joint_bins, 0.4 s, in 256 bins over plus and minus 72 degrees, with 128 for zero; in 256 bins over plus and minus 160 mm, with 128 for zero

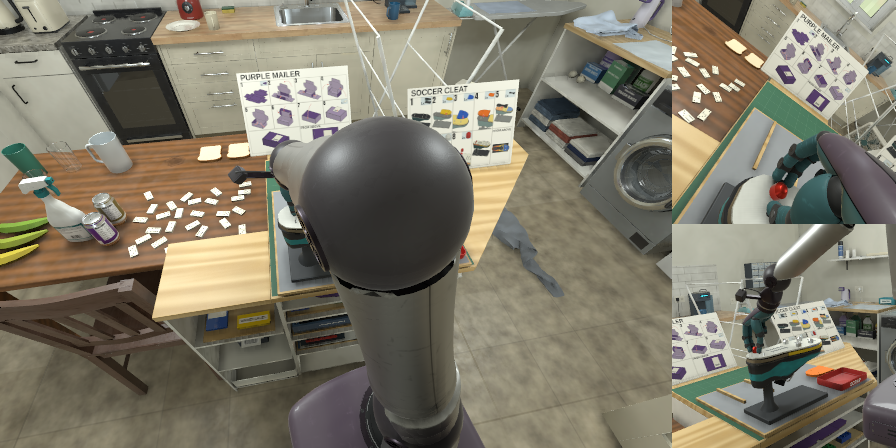R joints -43 15 -37 111 -7 23 27, 535 65 229, -2 1 -100, 98 -20 -2, 21, tips 15 29 124, 24 64 125, 6 65 125, -10 40 66, -21 39 59. Torso joints 752. Base. Camera 16 130 754, 62 -21 -76, -31 -95 0

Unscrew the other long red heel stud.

107 156 103 108 135 171 191 57 128 128 128 128 128 128 128 128 128 128 128 128 128 128 128 128 128 128 128
